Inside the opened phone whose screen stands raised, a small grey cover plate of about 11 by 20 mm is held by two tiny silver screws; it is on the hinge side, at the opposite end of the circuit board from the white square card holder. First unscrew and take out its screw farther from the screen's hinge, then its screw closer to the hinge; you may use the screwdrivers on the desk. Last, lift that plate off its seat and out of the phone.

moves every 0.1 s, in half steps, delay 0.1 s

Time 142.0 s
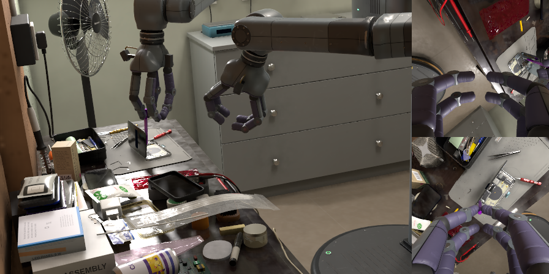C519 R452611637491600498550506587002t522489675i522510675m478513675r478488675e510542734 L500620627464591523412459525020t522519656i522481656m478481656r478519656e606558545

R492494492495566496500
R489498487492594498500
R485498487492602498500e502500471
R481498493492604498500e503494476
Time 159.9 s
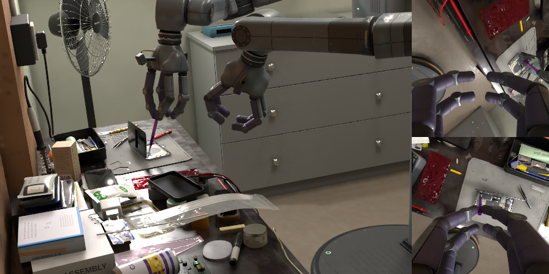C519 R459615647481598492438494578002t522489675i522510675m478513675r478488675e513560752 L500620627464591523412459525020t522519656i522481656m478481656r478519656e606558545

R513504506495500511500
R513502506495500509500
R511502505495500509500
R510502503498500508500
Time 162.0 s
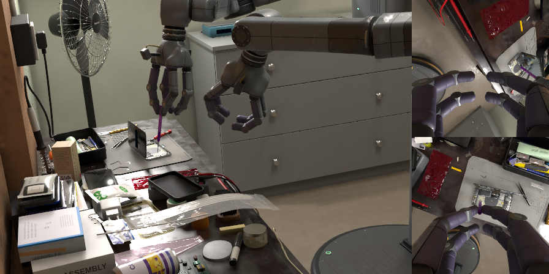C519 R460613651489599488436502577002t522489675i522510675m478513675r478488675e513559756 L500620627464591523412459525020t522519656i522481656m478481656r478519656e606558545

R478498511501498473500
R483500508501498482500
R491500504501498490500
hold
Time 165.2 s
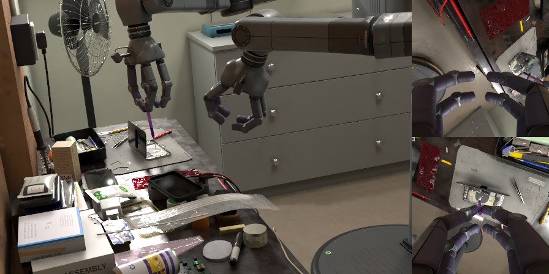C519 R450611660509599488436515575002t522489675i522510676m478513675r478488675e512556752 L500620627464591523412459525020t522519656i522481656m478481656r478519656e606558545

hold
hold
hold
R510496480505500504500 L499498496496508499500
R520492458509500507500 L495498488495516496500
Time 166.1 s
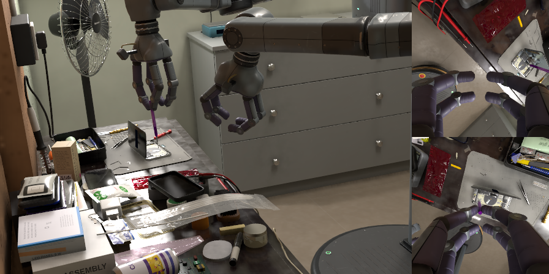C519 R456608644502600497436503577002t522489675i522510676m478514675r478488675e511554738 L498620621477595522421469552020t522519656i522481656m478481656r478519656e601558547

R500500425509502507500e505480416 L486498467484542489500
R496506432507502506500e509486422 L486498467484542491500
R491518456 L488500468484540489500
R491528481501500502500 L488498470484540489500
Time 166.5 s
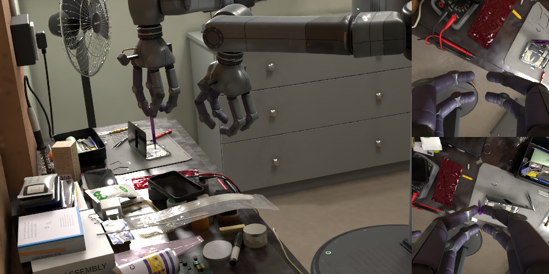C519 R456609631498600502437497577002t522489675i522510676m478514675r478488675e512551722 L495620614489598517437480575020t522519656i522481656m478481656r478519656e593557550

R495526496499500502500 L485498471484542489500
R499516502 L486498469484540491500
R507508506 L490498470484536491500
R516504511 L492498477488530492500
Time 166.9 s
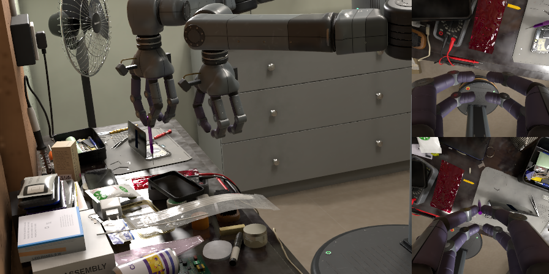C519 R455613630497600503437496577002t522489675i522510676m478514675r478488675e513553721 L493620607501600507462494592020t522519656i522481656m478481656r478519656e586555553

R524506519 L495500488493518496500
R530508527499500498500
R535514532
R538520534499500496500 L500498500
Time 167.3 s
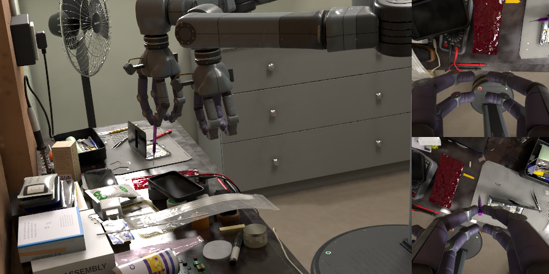C519 R460614634497600502437497577002t522489675i522510675m478514675r478488675e512556731 L492620604504600503473499596020t522519656i522481656m478481656r478519656e584554554

R539526532e501516550
R536534533499500498500e501516550
R535538531499500498500
R534542528499500496500
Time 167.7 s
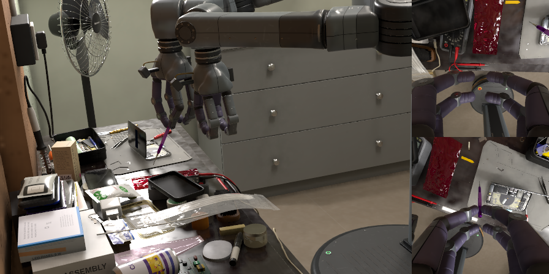C519 R468620641498600500437498577001t522489675i522510675m478514675r478488675e512560742 L492620604504600502473499596020t522519656i522481656m478481656r478519656e584554554

R529542523
R524544519
R519542516m500505501r500497500
R513542512
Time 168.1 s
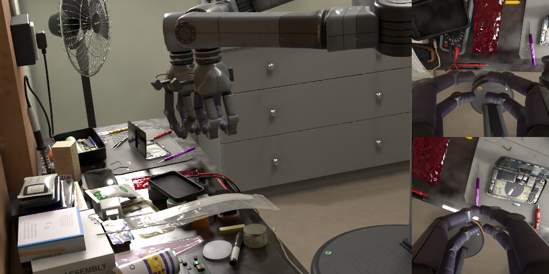C519 R474630646500600500437500577000t522491674i522506674m478514675r478488675e514565747 L492619604504600502472499596020t522519656i522481656m478481656r478519656e584554554

R508530508r500497500
R503514503m500505501r500496500
Rr500496500
Rr500496500
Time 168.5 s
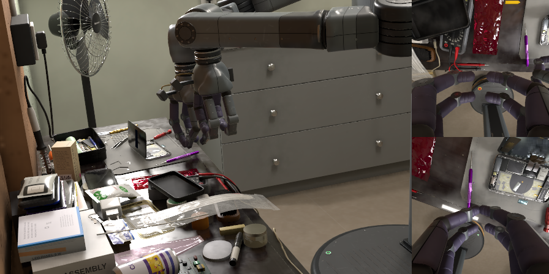C519 R475635647500600500437500577000t522491674i522506674m478519676r478484675e514567748 L492619604504600502472499596020t522519656i522481656m478481656r478519656e584554554

R500500500m500501500r500495501
hold
hold
Rr500499500
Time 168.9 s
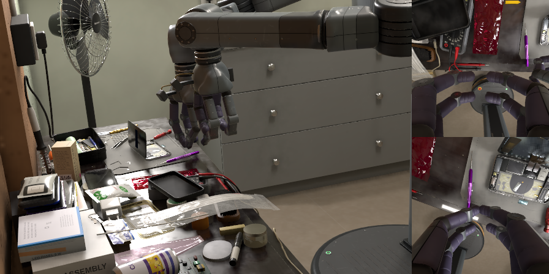C519 R475635647500600500437500577000t522491674i522506674m478521676r478479676e514567748 L492619604504600502472499596020t522519656i522481656m478481656r478519656e584554554

hold
hold
hold
hold
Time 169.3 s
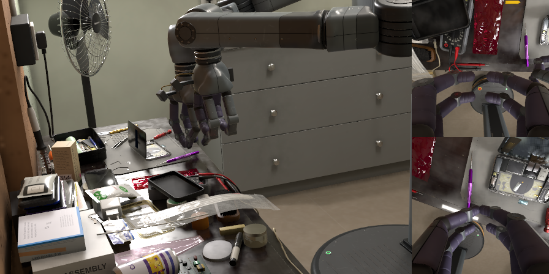C519 R475635647500600500437500577000t522491674i522506674m478521676r478479676e514567748 L492619604504600502472499596020t522519656i522481656m478481656r478519656e584554554

hold
hold
hold
hold
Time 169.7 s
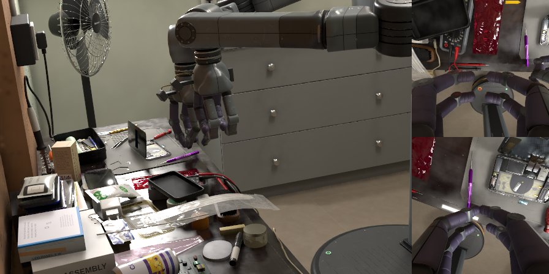C519 R475635647500600500437500577000t522491674i522506674m478521676r478479676e514567748 L492619604504600502472499596020t522519656i522481656m478481656r478519656e584554554

hold
hold
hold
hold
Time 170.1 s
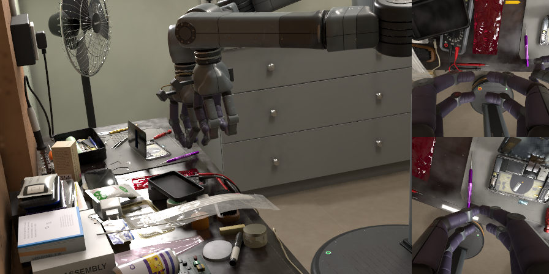C519 R475635647500600500437500577000t522491674i522506674m478521676r478479676e514567748 L492619604504600502472499596020t522519656i522481656m478481656r478519656e584554554

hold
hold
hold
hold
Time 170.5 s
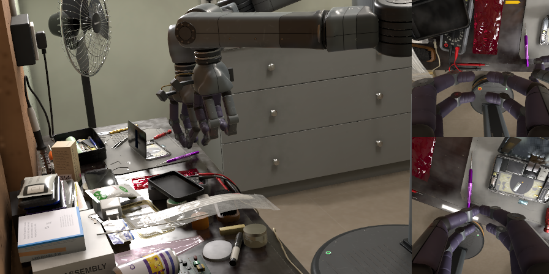C519 R475635647500600500437500577000t522491674i522506674m478521676r478479676e514567748 L492619604504600502472499596020t522519656i522481656m478481656r478519656e584554554

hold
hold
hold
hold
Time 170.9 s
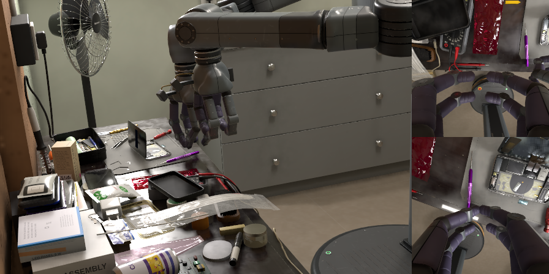C519 R475635647500600500437500577000t522491674i522506674m478521676r478479676e514567748 L492619604504600502472499596020t522519656i522481656m478481656r478519656e584554554

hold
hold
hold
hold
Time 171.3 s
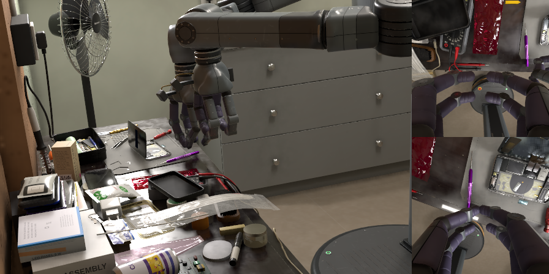C519 R475635647500600500437500577000t522491674i522506674m478521676r478479676e514567748 L492619604504600502472499596020t522519656i522481656m478481656r478519656e584554554

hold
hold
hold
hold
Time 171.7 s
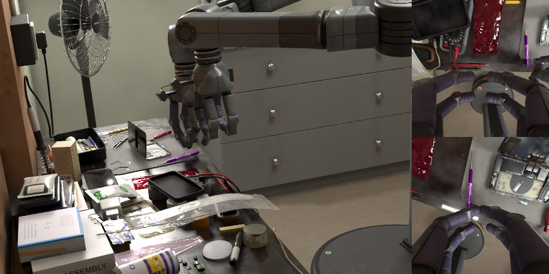C519 R475635647500600500437500577000t522491674i522506674m478521676r478479676e514567748 L492619604504600502472499596020t522519656i522481656m478481656r478519656e584554554

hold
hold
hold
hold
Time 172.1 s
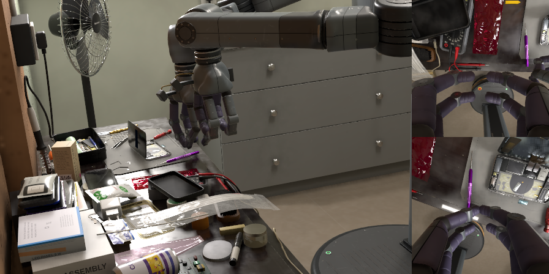C519 R475635647500600500437500577000t522491674i522506674m478521676r478479676e514567748 L492619604504600502472499596020t522519656i522481656m478481656r478519656e584554554

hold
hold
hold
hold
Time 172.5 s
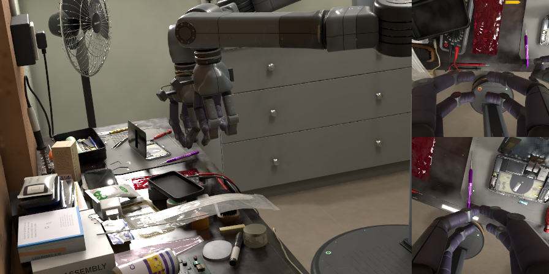C519 R475635647500600500437500577000t522491674i522506674m478521676r478479676e514567748 L492619604504600502472499596020t522519656i522481656m478481656r478519656e584554554

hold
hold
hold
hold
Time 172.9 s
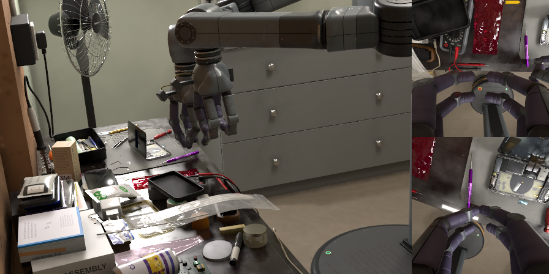C519 R475635647500600500437500577000t522491674i522506674m478521676r478479676e514567748 L492619604504600502472499596020t522519656i522481656m478481656r478519656e584554554

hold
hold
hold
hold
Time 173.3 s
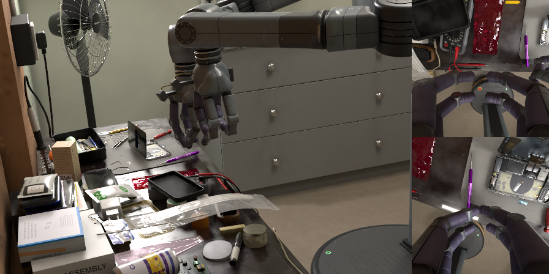C519 R475635647500600500437500577000t522491674i522506674m478521676r478479676e514567748 L492619604504600502472499596020t522519656i522481656m478481656r478519656e584554554

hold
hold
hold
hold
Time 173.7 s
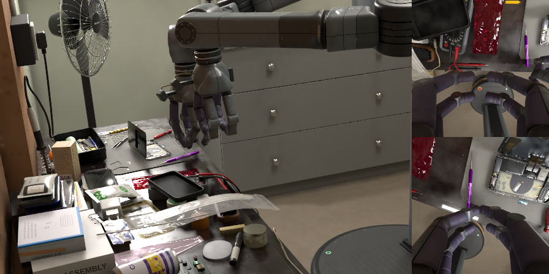C519 R475635647500600500437500577000t522491674i522506674m478521676r478479676e514567748 L492619604504600502472499596020t522519656i522481656m478481656r478519656e584554554

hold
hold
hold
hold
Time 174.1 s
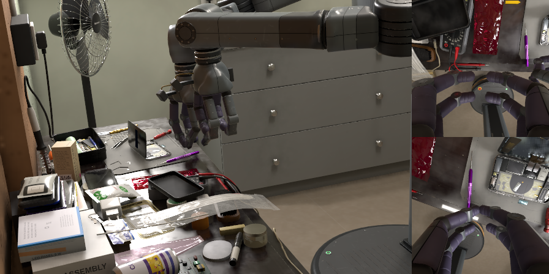C519 R475635647500600500437500577000t522491674i522506674m478521676r478479676e514567748 L492619604504600502472499596020t522519656i522481656m478481656r478519656e584554554

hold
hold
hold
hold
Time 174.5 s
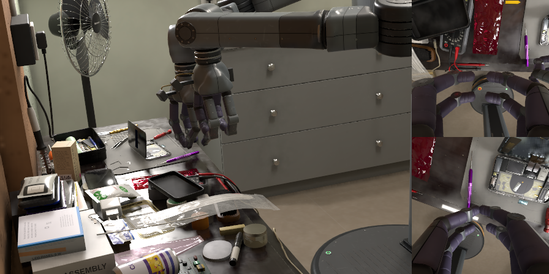C519 R475635647500600500437500577000t522491674i522506674m478521676r478479676e514567748 L492619604504600502472499596020t522519656i522481656m478481656r478519656e584554554

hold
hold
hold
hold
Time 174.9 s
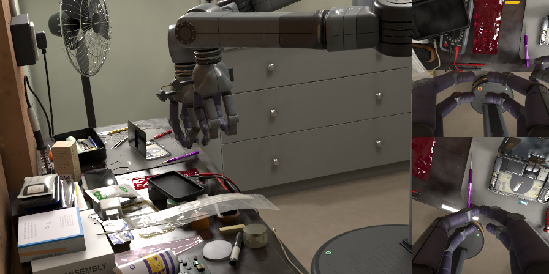C519 R475635647500600500437500577000t522491674i522506674m478521676r478479676e514567748 L492619604504600502472499596020t522519656i522481656m478481656r478519656e584554554

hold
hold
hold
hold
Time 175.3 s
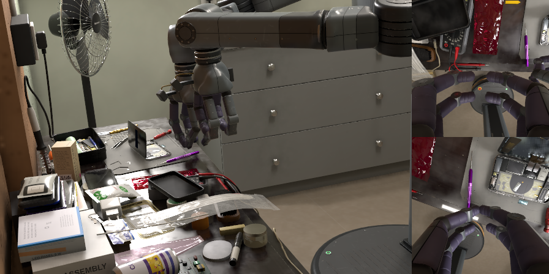C519 R475635647500600500437500577000t522491674i522506674m478521676r478479676e514567748 L492619604504600502472499596020t522519656i522481656m478481656r478519656e584554554

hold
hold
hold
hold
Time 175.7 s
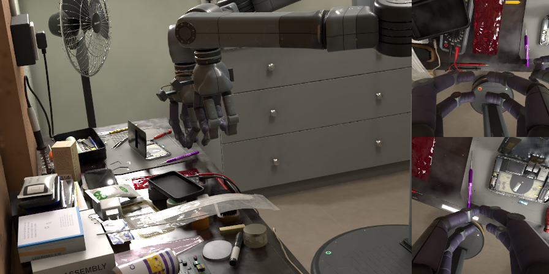C519 R475635647500600500437500577000t522491674i522506674m478521676r478479676e514567748 L492619604504600502472499596020t522519656i522481656m478481656r478519656e584554554

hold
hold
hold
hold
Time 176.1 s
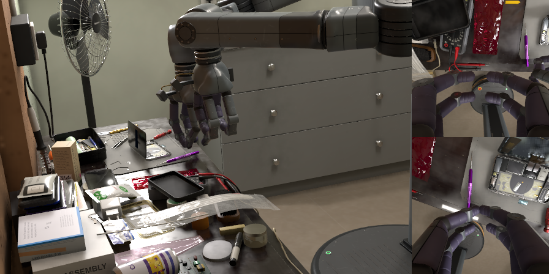C519 R475635647500600500437500577000t522491674i522506674m478521676r478479676e514567748 L492619604504600502472499596020t522519656i522481656m478481656r478519656e584554554

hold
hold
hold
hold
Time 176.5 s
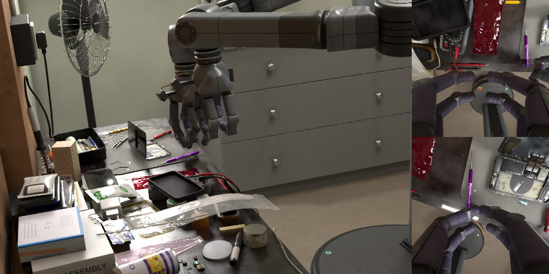C519 R475635647500600500437500577000t522491674i522506674m478521676r478479676e514567748 L492619604504600502472499596020t522519656i522481656m478481656r478519656e584554554

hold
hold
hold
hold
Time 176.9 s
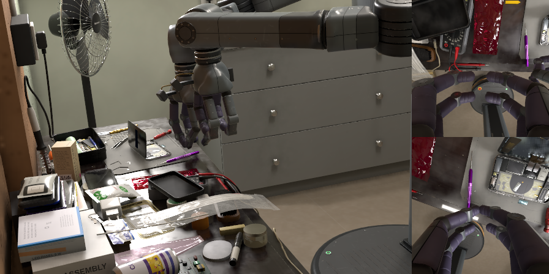C519 R475635647500600500437500577000t522491674i522506674m478521676r478479676e514567748 L492619604504600502472499596020t522519656i522481656m478481656r478519656e584554554

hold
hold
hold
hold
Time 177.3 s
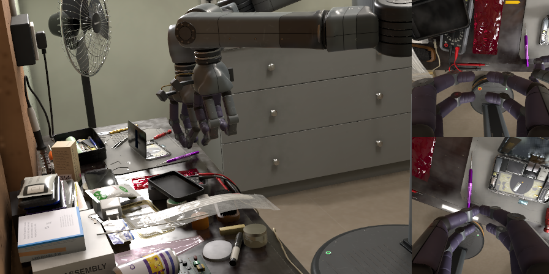C519 R475635647500600500437500577000t522491674i522506674m478521676r478479676e514567748 L492619604504600502472499596020t522519656i522481656m478481656r478519656e584554554

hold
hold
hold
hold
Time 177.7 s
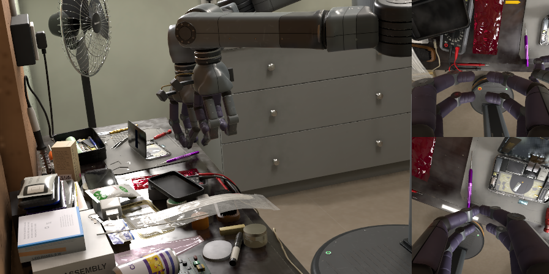C519 R475635647500600500437500577000t522491674i522506674m478521676r478479676e514567748 L492619604504600502472499596020t522519656i522481656m478481656r478519656e584554554

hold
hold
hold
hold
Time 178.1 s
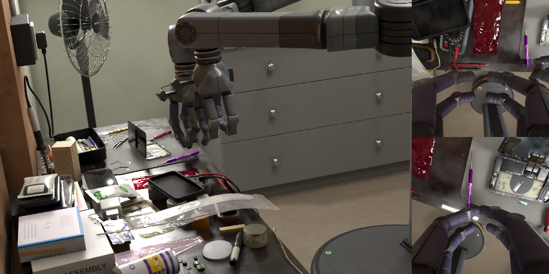C519 R475635647500600500437500577000t522491674i522506674m478521676r478479676e514567748 L492619604504600502472499596020t522519656i522481656m478481656r478519656e584554554

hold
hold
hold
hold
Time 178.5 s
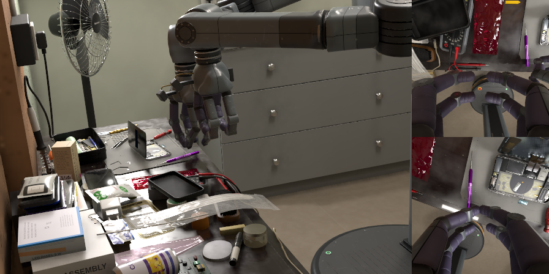C519 R475635647500600500437500577000t522491674i522506674m478521676r478479676e514567748 L492619604504600502472499596020t522519656i522481656m478481656r478519656e584554554

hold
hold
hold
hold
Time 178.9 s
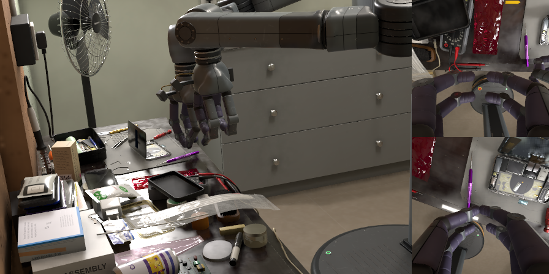C519 R475635647500600500437500577000t522491674i522506674m478521676r478479676e514567748 L492619604504600502472499596020t522519656i522481656m478481656r478519656e584554554

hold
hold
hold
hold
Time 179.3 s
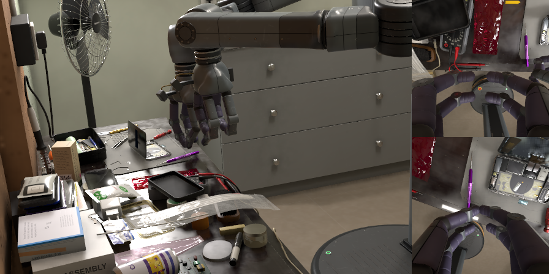C519 R475635647500600500437500577000t522491674i522506674m478521676r478479676e514567748 L492619604504600502472499596020t522519656i522481656m478481656r478519656e584554554

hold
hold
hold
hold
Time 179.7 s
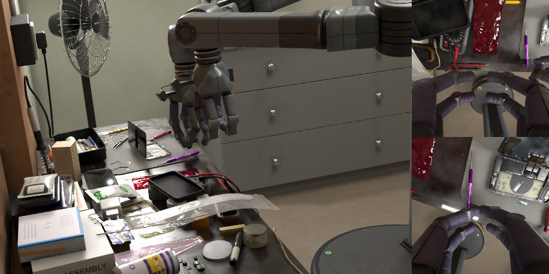C519 R475635647500600500437500577000t522491674i522506674m478521676r478479676e514567748 L492619604504600502472499596020t522519656i522481656m478481656r478519656e584554554

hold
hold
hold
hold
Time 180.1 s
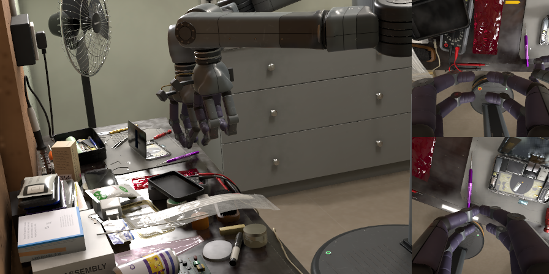C519 R475635647500600500437500577000t522491674i522506674m478521676r478479676e514567748 L492619604504600502472499596020t522519656i522481656m478481656r478519656e584554554

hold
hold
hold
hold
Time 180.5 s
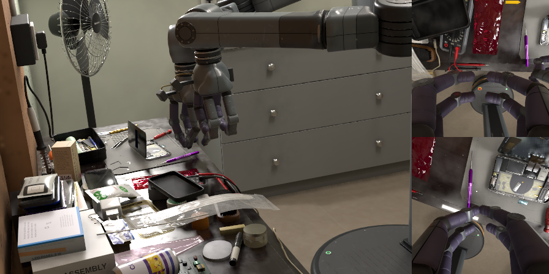C519 R475635647500600500437500577000t522491674i522506674m478521676r478479676e514567748 L492619604504600502472499596020t522519656i522481656m478481656r478519656e584554554

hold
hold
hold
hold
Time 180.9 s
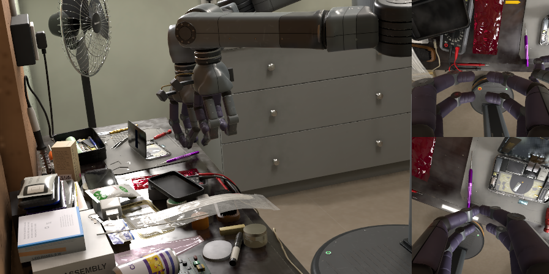C519 R475635647500600500437500577000t522491674i522506674m478521676r478479676e514567748 L492619604504600502472499596020t522519656i522481656m478481656r478519656e584554554

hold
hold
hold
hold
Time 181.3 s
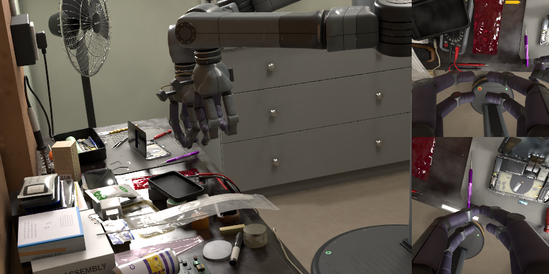C519 R475635647500600500437500577000t522491674i522506674m478521676r478479676e514567748 L492619604504600502472499596020t522519656i522481656m478481656r478519656e584554554

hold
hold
R499484502t500489502i500514502m500499500r500501500
R498464506t500486502i500516502m500501500r500499500
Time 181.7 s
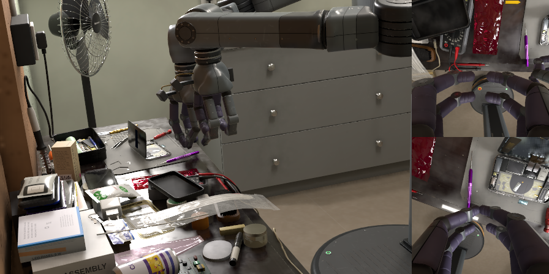C519 R475635647500600500437500577000t522491674i522506674m478521676r478479676e514567748 L492619604504600502472499596020t522519656i522481656m478481656r478519656e584554554

R493434519t500488501
R486412534t500495500m500501500r500499500 L499500502
R479404546e494460536 L492500512
R476414556e497460541 L482504526
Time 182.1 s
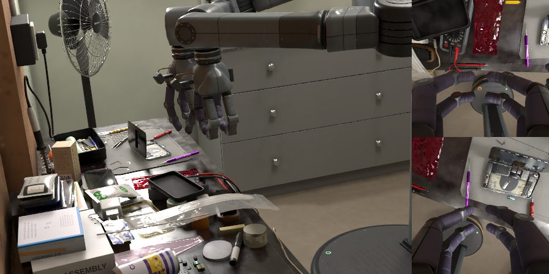C519 R473619652499600500437500577024t522478676i522521676m478522676r478478676e513561754 L492620604504600502472499596020t522519656i522481656m478481656r478519656e583554554

R470436577e504470553 L465508551
R465458594e511482563 L451512571
R463470604e516482569 L443514584
R462474606 L443514584
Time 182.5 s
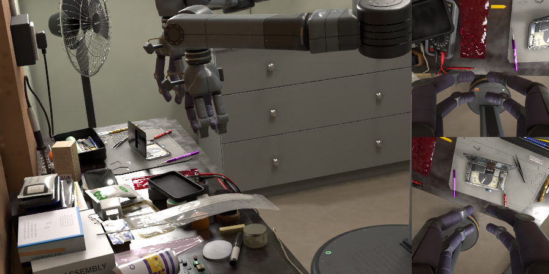C519 R466607669499600500437500577024t522478676i522522676m478522676r478478676e515555768 L483622616504600503473499596020t522519656i522481656m478481656r478519656e571556564

R463474604 L444514582
R465474602 L444516582
R464474600 L443518579
R465476594 L443522578498500501500
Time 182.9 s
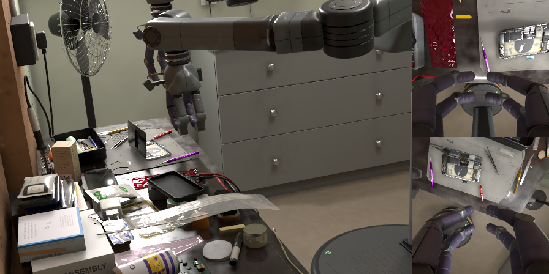C519 R458601692500600500437500577024t522478676i522522676m478522676r478478676e521553782 L471625635505600502472499596020t522519656i522481656m478481656r478519656e557557581

R477482568 L447538572
R487490538e508488517 L451550565
R494496513 L459552551
L466544540
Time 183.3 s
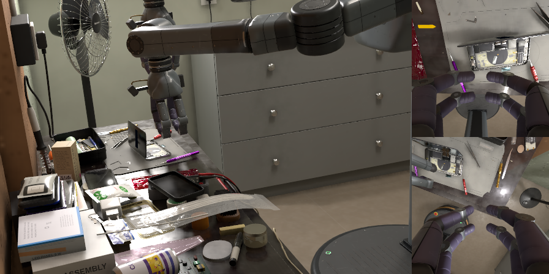C519 R454598705500600500437500577024t522478676i522522676m478522676r478478676e523551787 L459635651505600501472500596020t522519656i522481656m478481656r478519656e548560600

L481528524
hold
L499500498501500502500
hold
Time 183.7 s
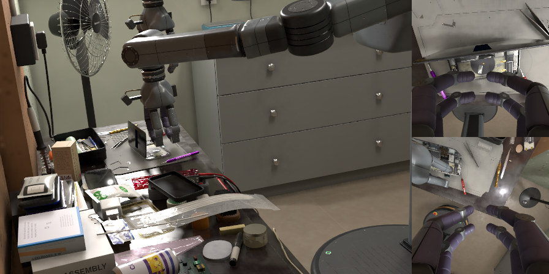C519 R454598705500600500437500577024t522478676i522522676m478522676r478478676e523551786 L456639654504600501472500596020t522519656i522481656m478481656r478519656e547561605

hold
hold
hold
hold
